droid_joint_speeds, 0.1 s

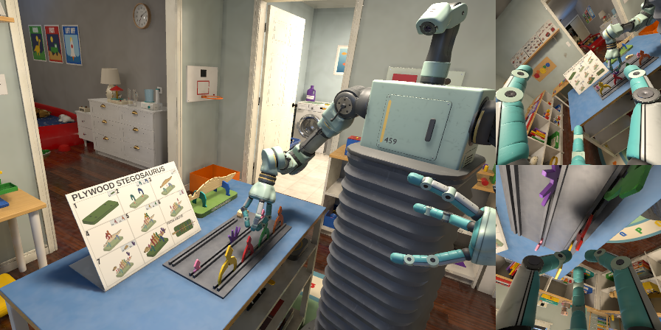R joints -10 39 0 131 71 -106 -48, 365 -320 139, 40 11 -91, -28 96 0, 24, tips 0 -20 146, 17 10 147, -17 10 146. L joints 71 69 -90 111 -14 46 142, 437 149 415, 12 -99 -7, -98 -11 -16, 142, tips 0 82 147, 71 -41 147, -71 -41 147. Torso joints 488. Base. Camera 989 287 652, -65 -69 -32, -74 67 7

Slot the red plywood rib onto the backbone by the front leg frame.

[-0.02, -0.17, -0.03, -0.23, -0.23, 0.25, -0.31, 0.83, 0.000, 0.000, 0.000, 0.000, 0.000, 0.000, 0.000, 0.000, 0.000, 0.00, 0.00, 0.00, 0.00, 0.00, 0.00, 0.00, 0.00, 0.000, 0.000, 0.000, 0.000, 0.000, 0.000, 0.000, 0.000, 0.000, 0.000, 0.000, 0.000, 0.00]
